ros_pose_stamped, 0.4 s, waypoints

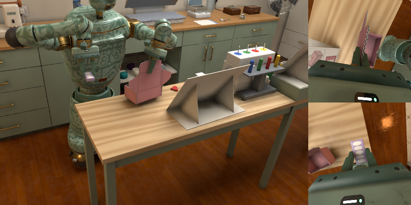R 534 -257 972, 25 -6 -97, -22 -98 0, 35. L 617 24 954, 1 -34 -94, -100 -1 0, 2. Base. Camera 1584 -719 1515, -66 54 -52, 61 79 5
right_pose: {position: {x: 0.5340, y: -0.2568, z: 0.9725}, orientation: {x: 0.986, y: -0.109, z: 0.128, w: 0.015}}
right_gripper: {position: 0.0352}
left_pose: {position: {x: 0.6169, y: 0.0239, z: 0.9536}, orientation: {x: 0.699, y: -0.694, z: 0.125, w: 0.121}}
left_gripper: {position: 0.0025}
base: {forward: 0.0000, left: 0.0000, turn_left: 0.000}

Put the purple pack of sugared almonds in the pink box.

right_pose: {position: {x: 0.5338, y: -0.2566, z: 0.9727}, orientation: {x: 0.986, y: -0.109, z: 0.128, w: 0.015}}
right_gripper: {position: 0.0320}
left_pose: {position: {x: 0.6170, y: 0.0245, z: 0.9317}, orientation: {x: 0.699, y: -0.694, z: 0.125, w: 0.122}}
left_gripper: {position: 0.0002}
base: {forward: -0.0001, left: 0.0002, turn_left: 0.000}
